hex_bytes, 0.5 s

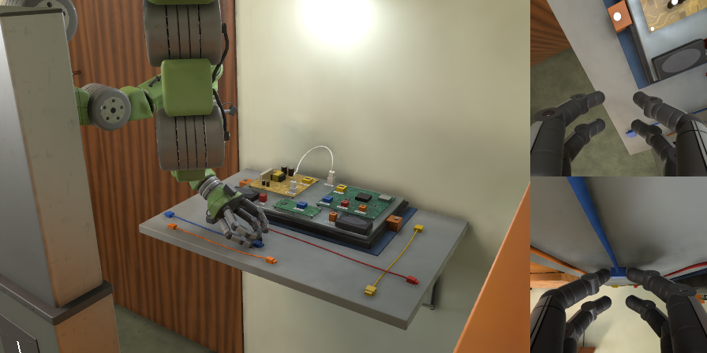R -24 590 1065, 68 53 -50, 59 0 81, 17, tips 18 -16 146, 18 17 146, -18 16 147, -18 -17 146. L -161 484 1330, -3 100 -1, 52 1 -85, 31, tips 19 24 147, 18 -24 147, -18 -24 146, -18 24 146. Base. Camera 618, 0 38 93, 100 0 0

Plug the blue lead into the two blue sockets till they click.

800800800800800800DD68007ED8018008198028007A380180084B801800800800800800800C01800800800800800800800800800800800800800800800
